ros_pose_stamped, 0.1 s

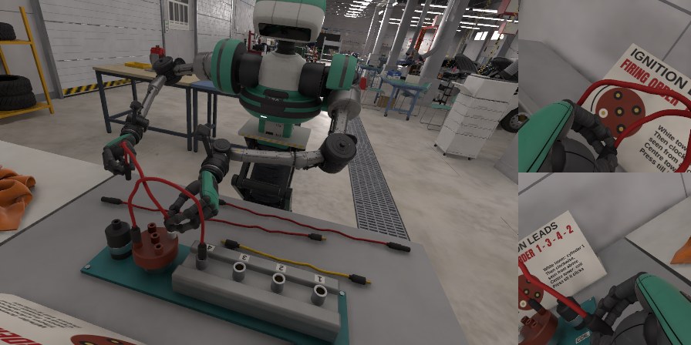R 468 -336 141, 47 78 -40, 86 -52 0, 13, tips 16 34 124, 23 62 126, 5 61 125, -10 43 56, -22 42 51. L 634 -77 166, 74 -51 -43, -57 -82 -1, 7, tips 16 -39 123, 24 -60 125, 4 -62 126, -10 -43 56, -22 -42 51. Base. Camera 989 176 523, -86 -19 -48, -28 95 11
right_pose: {position: {x: 0.4681, y: -0.3363, z: 0.1407}, orientation: {x: -0.730, y: -0.410, z: -0.475, w: 0.270}}
right_gripper: {position: 0.0126}
right_thumb: {thumb_x: 0.0156, thumb_y: 0.0338, thumb_z: 0.1240}
right_index: {index_x: 0.0233, index_y: 0.0617, index_z: 0.1256}
right_middle: {middle_x: 0.0053, middle_y: 0.0611, middle_z: 0.1245}
right_ring: {ring_x: -0.0104, ring_y: 0.0428, ring_z: 0.0560}
right_little: {little_x: -0.0219, little_y: 0.0418, little_z: 0.0508}
left_pose: {position: {x: 0.6343, y: -0.0771, z: 0.1655}, orientation: {x: 0.808, y: -0.255, z: 0.508, w: 0.156}}
left_gripper: {position: 0.0067}
left_thumb: {thumb_x: 0.0164, thumb_y: -0.0394, thumb_z: 0.1227}
left_index: {index_x: 0.0236, index_y: -0.0597, index_z: 0.1255}
left_middle: {middle_x: 0.0043, middle_y: -0.0624, middle_z: 0.1261}
left_ring: {ring_x: -0.0104, ring_y: -0.0430, ring_z: 0.0556}
left_little: {little_x: -0.0220, little_y: -0.0420, little_z: 0.0508}
base: {forward: 0.0000, left: 0.0000, turn_left: 0.000}

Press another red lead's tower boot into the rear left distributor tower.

right_pose: {position: {x: 0.4681, y: -0.3363, z: 0.1405}, orientation: {x: -0.730, y: -0.410, z: -0.475, w: 0.270}}
right_gripper: {position: 0.0000}
right_thumb: {thumb_x: 0.0187, thumb_y: 0.0621, thumb_z: 0.1119}
right_index: {index_x: 0.0211, index_y: 0.0462, index_z: 0.1202}
right_middle: {middle_x: 0.0050, middle_y: 0.0482, middle_z: 0.1185}
right_ring: {ring_x: -0.0101, ring_y: 0.0425, ring_z: 0.0560}
right_little: {little_x: -0.0212, little_y: 0.0410, little_z: 0.0516}
left_pose: {position: {x: 0.6346, y: -0.0769, z: 0.1651}, orientation: {x: 0.808, y: -0.255, z: 0.508, w: 0.156}}
left_gripper: {position: 0.0000}
left_thumb: {thumb_x: 0.0175, thumb_y: -0.0545, thumb_z: 0.1171}
left_index: {index_x: 0.0222, index_y: -0.0485, index_z: 0.1219}
left_middle: {middle_x: 0.0058, middle_y: -0.0487, middle_z: 0.1204}
left_ring: {ring_x: -0.0102, ring_y: -0.0424, ring_z: 0.0559}
left_little: {little_x: -0.0214, little_y: -0.0413, little_z: 0.0511}
base: {forward: 0.0001, left: 0.0001, turn_left: 0.000}
